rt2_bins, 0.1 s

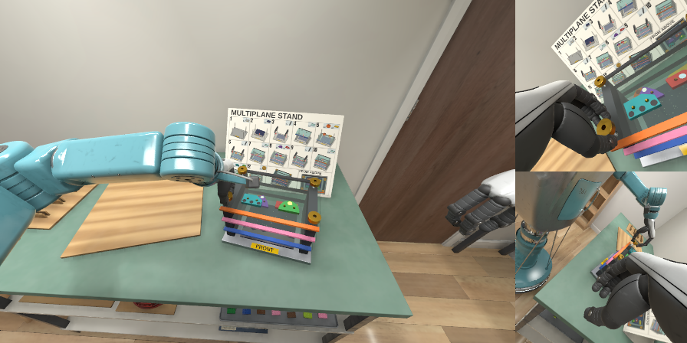R 383 -369 232, 0 0 -100, -3 100 0, 26, tips 16 26 125, 24 67 126, 6 68 126. L 471 105 178, 1 0 -100, -100 -7 -1, 23, tips 15 -27 124, 24 -65 125, 6 -65 125. Base. Head 4 39. Camera 172 6 507, 77 6 -63, 7 -100 0

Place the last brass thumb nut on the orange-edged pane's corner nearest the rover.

0 128 128 128 128 128 128 185 128 128 128 128 128 128 128 128 128 128 127 127 128 128 128 234 128 128 128 128 128 128 128 128 128 128 128 128 128 128
